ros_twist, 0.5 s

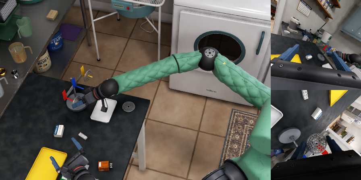R 837 498 161, 45 67 -59, -44 74 50, 69. L 573 691 268, 100 3 -7, 5 -94 33, 110. Camera -304 826 1711, 53 -31 -79, -54 -84 -4

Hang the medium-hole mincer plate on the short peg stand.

right_twist: {linear: {x: 0.015, y: 0.007, z: -0.001}, angular: {x: 0.00, y: 0.00, z: 0.00}}
right_gripper: {position: 0.059}
left_twist: {linear: {x: 0.000, y: 0.000, z: 0.000}, angular: {x: 0.00, y: 0.00, z: 0.00}}
left_gripper: {position: 0.110}
